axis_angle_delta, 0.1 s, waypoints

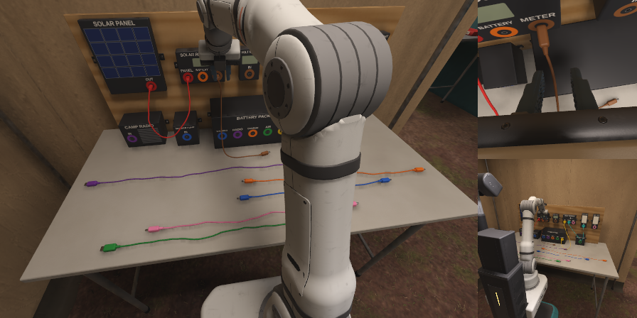R 668 101 285, 50 -4 -87, -8 -100 0, 31. Base. Head -8 44. Camera 5 138 550, 71 -10 -70, -14 -99 0

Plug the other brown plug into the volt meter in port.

position: -4.8 -4.0 -6.0; rotation: -0.02 0.01 -1.00 18.1; gripper: 3.1
base: 0.0 0.0 0.0
head: -0.3 0.1
